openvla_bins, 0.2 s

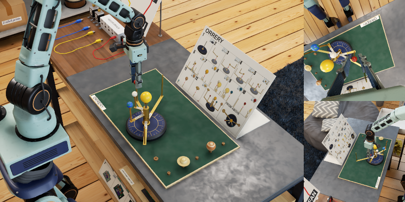R -63 -83 1654, 1 75 66, -41 -60 69, 32. Base. Camera 1242, 1 -74 -68

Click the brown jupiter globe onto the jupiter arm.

128 116 117 128 128 128 60 128 128 128
